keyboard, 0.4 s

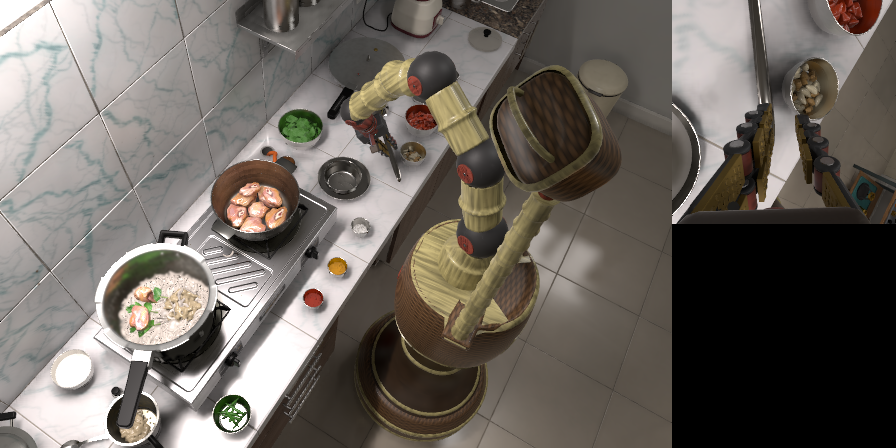R 244 1502 1215, 49 85 21, 84 -52 14, 22. Base. Camera 1618, 4 85 52, 100 -4 0

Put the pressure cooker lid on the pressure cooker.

> a1 r3 w1
